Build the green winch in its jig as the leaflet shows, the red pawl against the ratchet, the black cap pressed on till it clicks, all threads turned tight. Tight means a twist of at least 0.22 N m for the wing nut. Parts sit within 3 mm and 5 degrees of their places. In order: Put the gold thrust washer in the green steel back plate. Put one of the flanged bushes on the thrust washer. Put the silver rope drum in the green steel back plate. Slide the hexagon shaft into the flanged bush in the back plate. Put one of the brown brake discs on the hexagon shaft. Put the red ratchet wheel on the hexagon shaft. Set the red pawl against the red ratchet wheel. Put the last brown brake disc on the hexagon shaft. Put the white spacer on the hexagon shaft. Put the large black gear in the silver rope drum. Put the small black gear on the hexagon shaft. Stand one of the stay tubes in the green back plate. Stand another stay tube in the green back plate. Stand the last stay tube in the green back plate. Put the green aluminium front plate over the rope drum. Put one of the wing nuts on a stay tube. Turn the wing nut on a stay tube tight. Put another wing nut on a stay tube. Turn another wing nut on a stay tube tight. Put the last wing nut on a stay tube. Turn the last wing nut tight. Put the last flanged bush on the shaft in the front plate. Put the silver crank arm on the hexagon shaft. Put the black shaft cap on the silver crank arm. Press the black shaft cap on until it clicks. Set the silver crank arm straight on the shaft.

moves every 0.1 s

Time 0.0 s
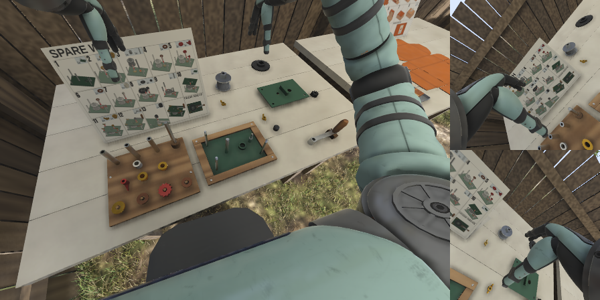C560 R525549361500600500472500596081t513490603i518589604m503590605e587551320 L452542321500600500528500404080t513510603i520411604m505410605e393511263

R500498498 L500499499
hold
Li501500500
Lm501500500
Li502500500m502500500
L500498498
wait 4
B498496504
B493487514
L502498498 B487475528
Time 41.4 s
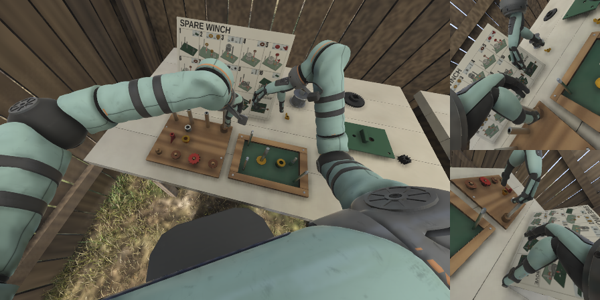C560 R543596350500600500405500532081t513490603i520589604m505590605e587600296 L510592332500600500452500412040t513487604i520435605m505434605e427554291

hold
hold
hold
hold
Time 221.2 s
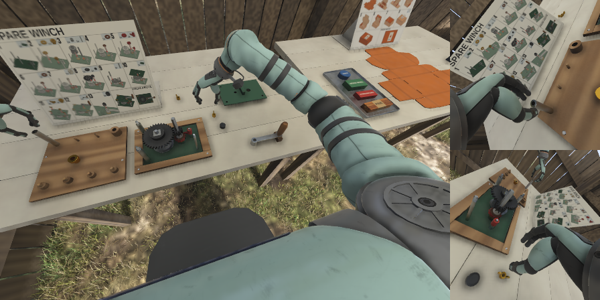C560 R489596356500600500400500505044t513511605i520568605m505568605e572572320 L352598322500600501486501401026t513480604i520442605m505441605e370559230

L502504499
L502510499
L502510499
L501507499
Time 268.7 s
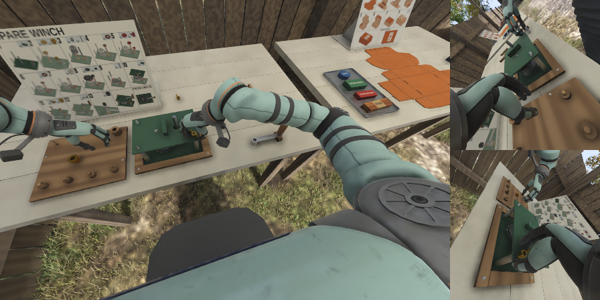C560 R481598320492599509403490523032t512517604i520561606m505562606e577578316 L406604311500600500415500447026t513480605i520441606m505441606e371563230

R511498518
R514498511
R516499503e514502494
R516499496
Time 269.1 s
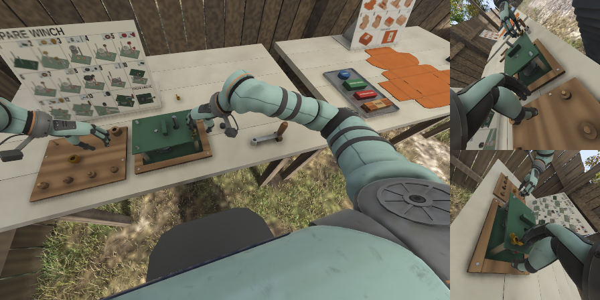C560 R486598325492599509403490523034t512517604i521565606m505562605e583578315 L406604311500600500415500447026t513480605i520441606m505441606e371563230

R514499489i499496499
R509495487i499494499
R503488489i500493499
R492487487
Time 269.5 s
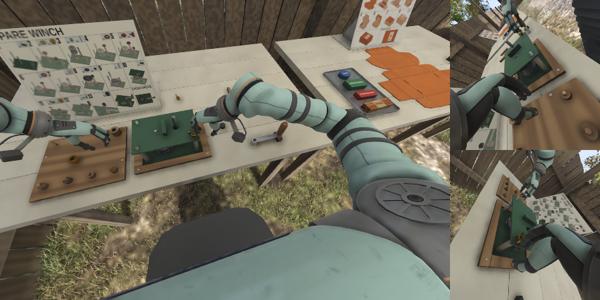C560 R489596321492599509403490523032t512517604i519561605m505562605e586576314 L406604311500600500415500447026t513480605i520441606m505441606e371563230

R476494481
R473498482i501500500
R486499491i501502500
hold
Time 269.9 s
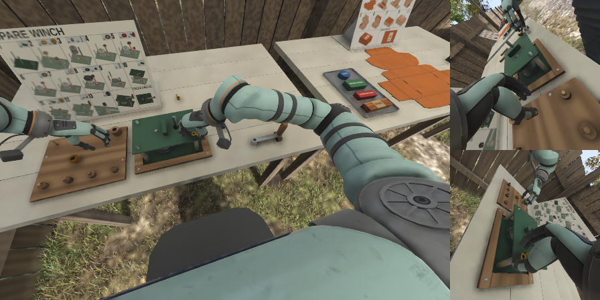C560 R481595316492599509403490523031t512517604i520559605m505562605e577576318 L406604311500600500415500447026t513480605i520441606m505441606e372563230

R502499499
hold
hold
hold
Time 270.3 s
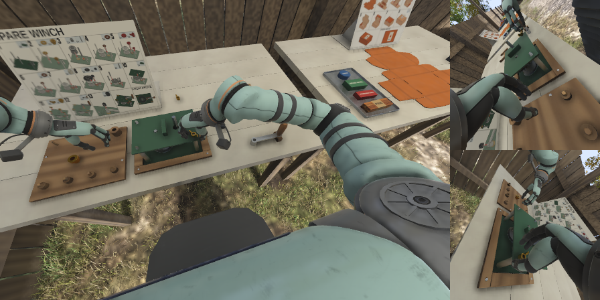C560 R481595315492599509403490523032t512517604i520561605m505562605e576576317 L406604311500600500415500447026t513480605i520441606m505441606e371563230

hold
hold
hold
R500505500
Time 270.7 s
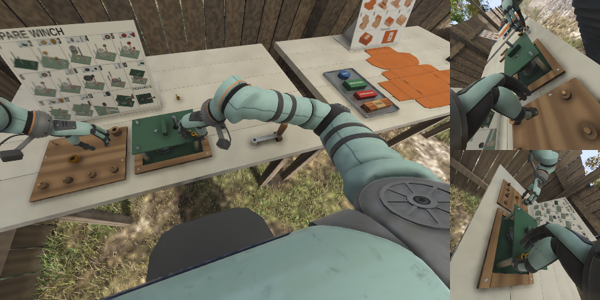C560 R481595316492599509403490523032t512517604i520561605m505562605e576576317 L406604311500600500415500447026t513480605i520441606m505441606e371563230

R499511503
R501507513
R505500522
R509498521e508500498
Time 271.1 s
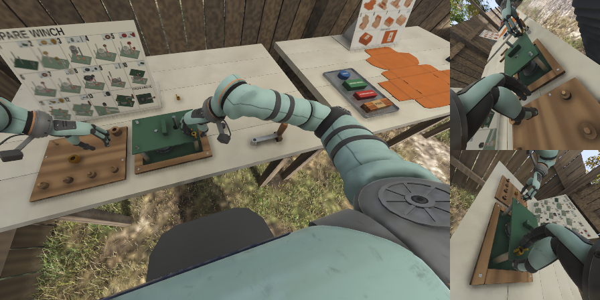C560 R482598322492599509403490523032t512517604i520561605m505563606e578578316 L406604311500600500415500447026t513480605i520441606m505441606e371563230

R512499516
R515499507
R517498500i499499500
R516498492
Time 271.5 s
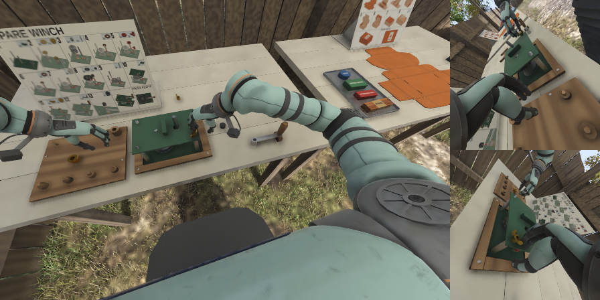C560 R487598325492599509403490523034t512517604i521566605m505562605e584577314 L406603311500600500415500447026t513480605i520441606m505441606e371563230

R512497487i499496500
R506492488i499494500
R499487488i500493500
R484490483
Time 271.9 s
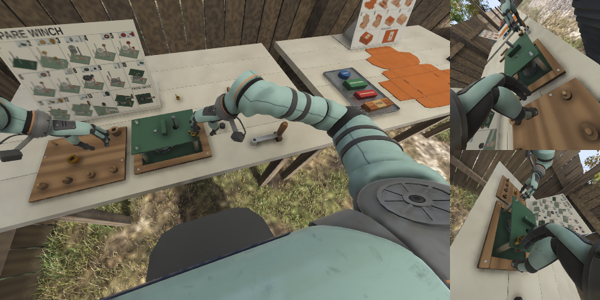C560 R488595320492599509403490523031t512517604i519560605m505562605e585575314 L406603311500600500415500447026t513480605i520441606m505441606e371563230

R471498479i501497500
R477505487i501501500
R491510499i501503500
R502507513
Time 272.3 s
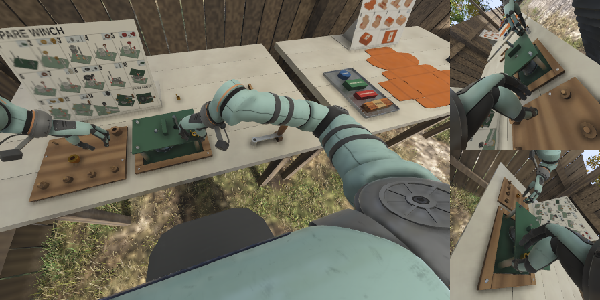C560 R480598317492599509403491523032t512517604i520561605m505562605e577578317 L406604311500600500415500447026t513480605i520441606m505441606e372563230

R507500522e506502497
R510498521
R512499516
R515499507
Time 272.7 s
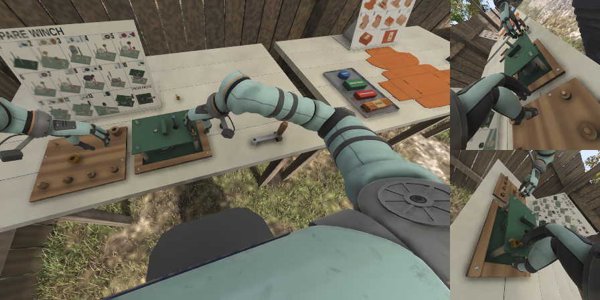C560 R484598325492599509403490523033t512517604i521564606m505562606e580578316 L406604311500600500415500447026t513480605i520441606m505441606e371563230

R517499500
R515499492
R512497487i499495499
R506492488i499493499
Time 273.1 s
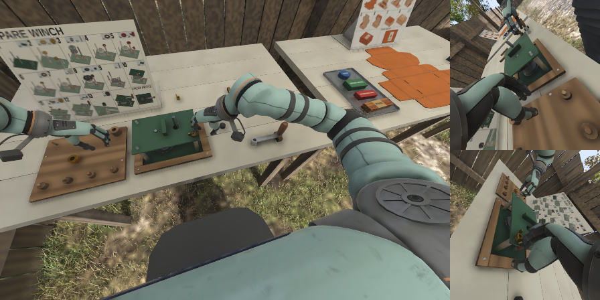C560 R489598322492599509403490523033t512517604i519564605m505562605e586577313 L406604311500600500415500447026t513480605i520441606m505441606e371563230

R499487488
R484490483i500495500
R471497479i501498500
R477505487i501501500
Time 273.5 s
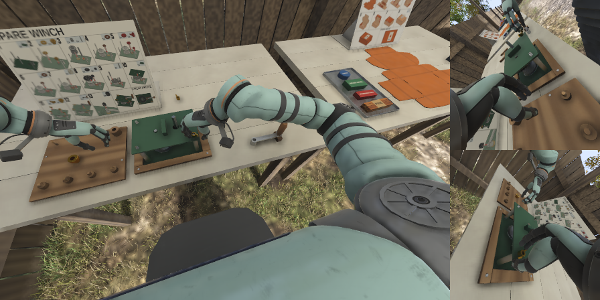C560 R481596316492599509403490523030t512517604i520558605m505562605e578576317 L406603311500600500415500447026t513480605i520441606m505441606e371563230

R492510499i501503500
R502507513
R507501522e506502497
R510498521e508501497
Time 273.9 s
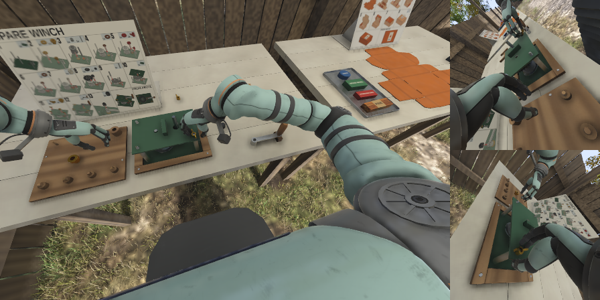C560 R482598322492599509403490523032t512517604i520561605m505563606e578578316 L406603311500600500415500447026t513480605i520441606m505441606e371563230

R512499515
R514499507
R516499500
R515499492i499497500
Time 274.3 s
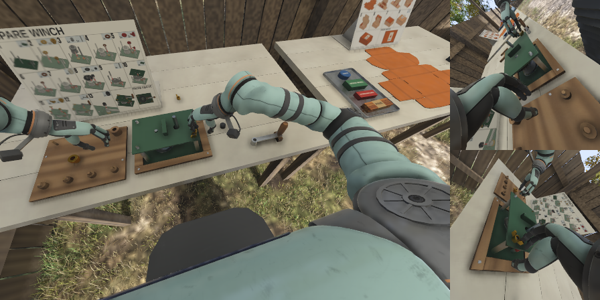C560 R487598324492599509403490523034t512517604i521566606m505562605e584577315 L406604311500600500415500447026t513480605i520441606m505441606e371563230

R512497487i498495500
R507492488i499494500
R499487488i501493499
R484489483i501494499
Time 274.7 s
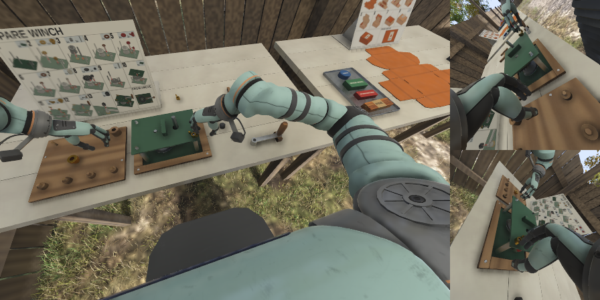C560 R488595320492599509403490523031t512517604i519560605m505562605e585575314 L406603311500600500415500447026t513480605i520441606m505441606e371563230

R472497479
R478506487i501501500
R491511499i500503500
R502507513
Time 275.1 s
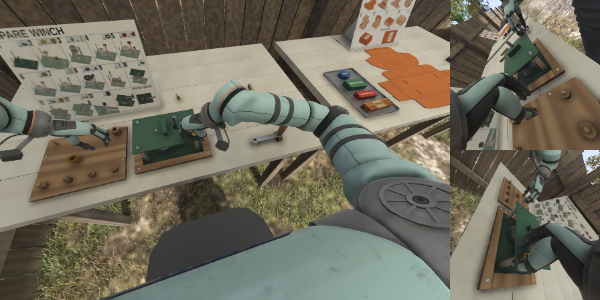C560 R481598317493599509403491523031t512517604i520560605m505562605e577577317 L406604311500600500415500447026t513480605i520441606m505441606e372563230

R507500522
R510498521
R512498515
R514499506e512501495
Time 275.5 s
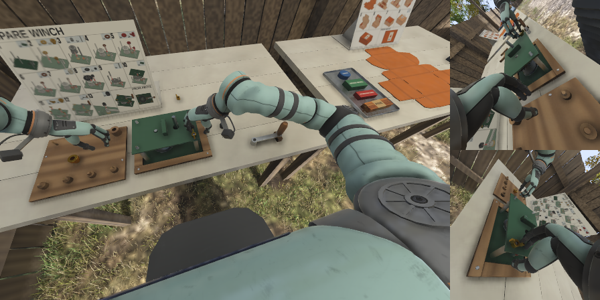C560 R484598325492599509403490523033t512517604i520564605m505562606e581576316 L406604311500600500415500447026t513480605i520441606m505441606e371563230

R517499501e514502494
R515499493i500497500e513501494
R512498487i500495500
R506492488i500494500
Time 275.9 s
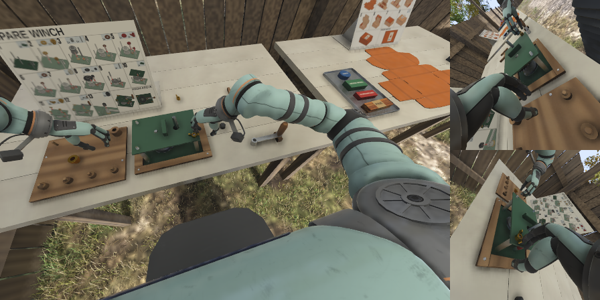C560 R489598322492599509403490523033t512517604i519564606m505562605e586577313 L406604311500600500415500447026t513480605i520441606m505441606e371563230

R499487488i501494500
R484490484
R472496479
R478499485i500501500
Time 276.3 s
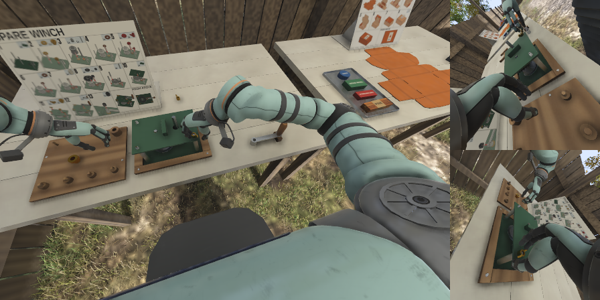C560 R481595316492599509403490523031t512517604i520559605m505562605e579576317 L406604311500600500415500447026t513480605i520441606m505441606e371563230

Ri500502500
hold
hold
Ri500501500
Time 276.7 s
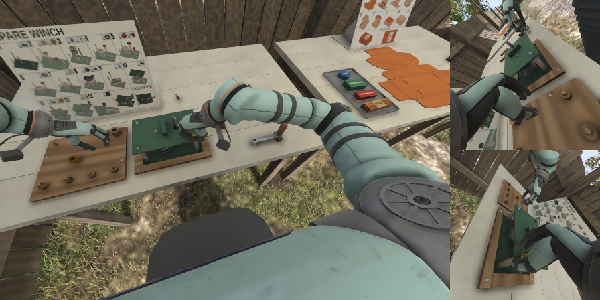C560 R481596315492599509403490523032t512517604i520561605m505562605e576576317 L406604311500600500415500447026t513480605i520441606m505441606e371563230

hold
hold
hold
hold
hold
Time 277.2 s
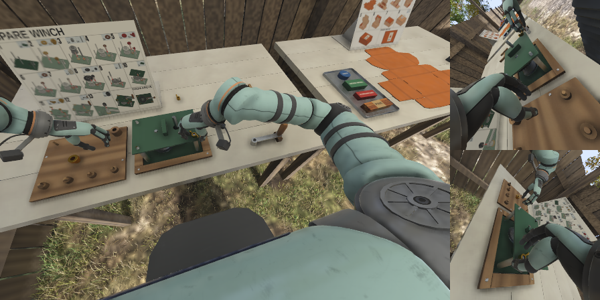C560 R481596315492599509403490523032t512517604i520562606m505562605e577576318 L406604311500600500415500447026t513480605i520441606m505441606e371563230

R500505500
R499510504
R502506514
R505500522
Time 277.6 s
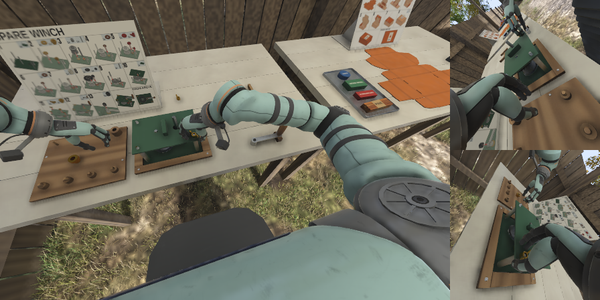C560 R481599319492599509403490523032t512517604i520562606m505562605e577577317 L406604311500600500415500447026t513480605i520441606m505441606e371563230

R508498520
R510499514m500499500
R512499506
R514498501
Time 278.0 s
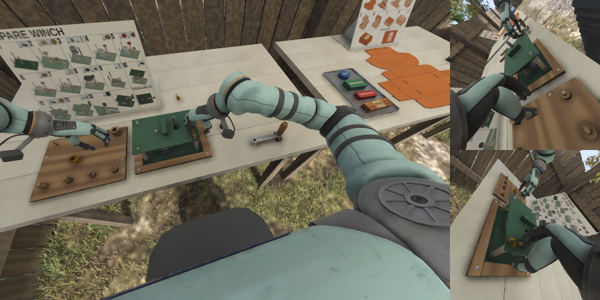C560 R484599325492599509403490523033t512517604i521564606m505562606e582576316 L406604311500600500415500447026t513480605i520441606m505441606e371563230

R513498496e510502495
R512498492i499495499
R509498491
R505498491i500492499
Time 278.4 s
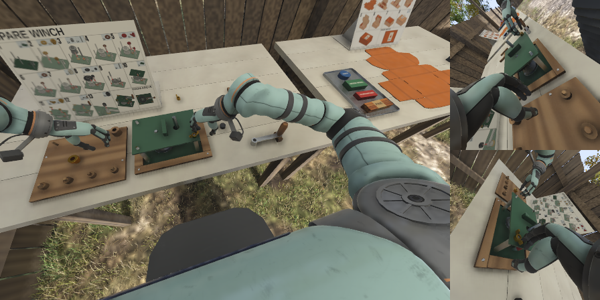C560 R489598323492599509403490523035t512517604i519568606m505561606e586577314 L406604311500600500415500447026t513480605i520441606m505441606e371563230

Ri500490499
R502498494i501489499
Ri501487498
Ri501486498
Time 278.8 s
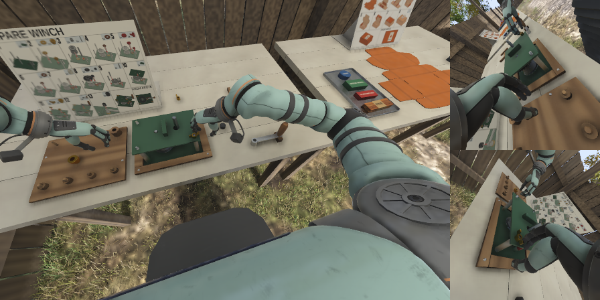C560 R489598322492599509403490524035t512517604i518568606m505561606e586576313 L406604311500600500415500447026t513480605i520441606m505441606e371563229

R502498496i501485498
R500498500i501484498
R499497504i501484497
R500493503i501485497
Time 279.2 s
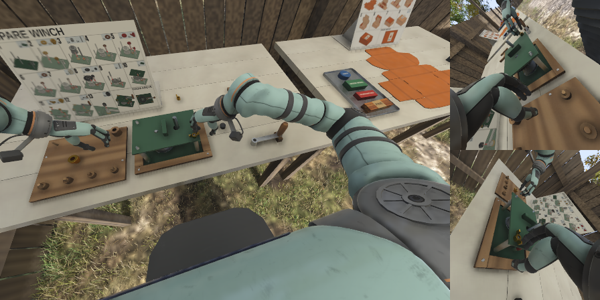C560 R488598324492599509403490524031t512517604i519561605m505561606e585576314 L406604311500600500415500447026t513480605i520441606m505441606e371563230

R501489500
R501488499
R501487498i500496499
R500479498i500506501
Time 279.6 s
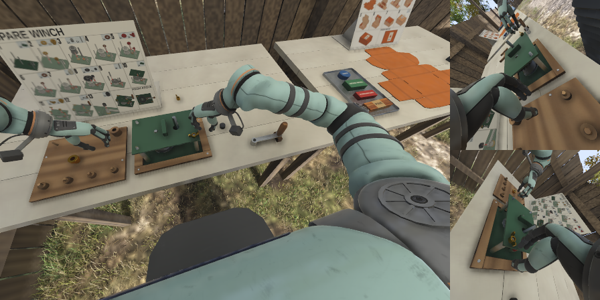C560 R488594324492599509403490523026t512517604i520551603m505561606e585573316 L406604311500600500415500447026t513480605i520441606m505441606e371563230

R500472499i500510502
R500471500i500509502
R501473500
R501481499
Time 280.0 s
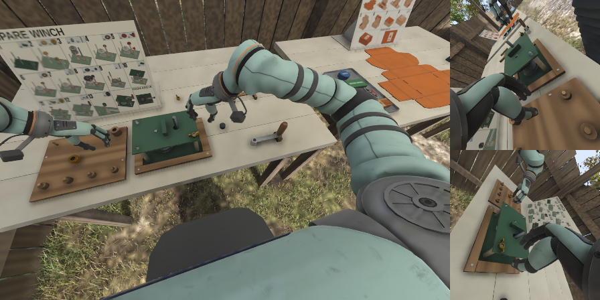C560 R488582325492599509403490523031t512517604i520561605m505561606e584564319 L406604311500600500415500447026t513480605i520441606m505441606e371563230

R501490499i500501500
hold
R501498499
hold
hold
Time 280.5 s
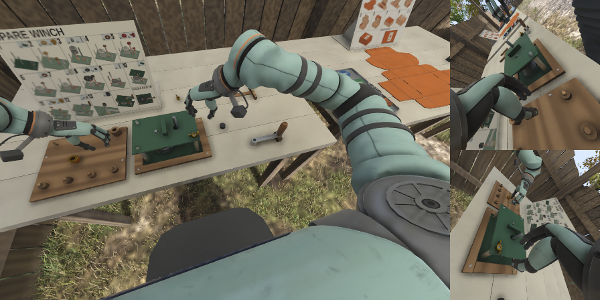C560 R488580324492599509403490523032t512517604i520562605m505561606e583562320 L406604311500600500415500447026t513480605i520441606m505441606e371563230

B503500505
B513499518
B526498536
B537497551
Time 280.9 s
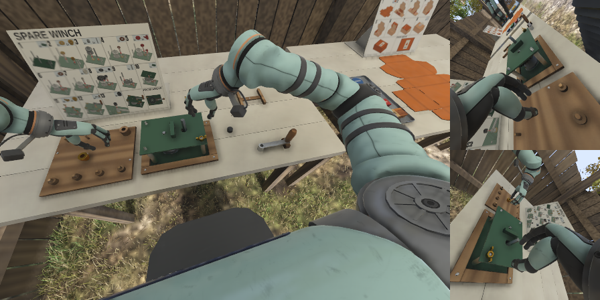C560 R487580326492599510403490523032t512517604i520562605m505561606e585563319 L405603313499600501415500447026t513480605i520441606m505441606e371563234

B542497558
B542497557
B536497550
B526498536
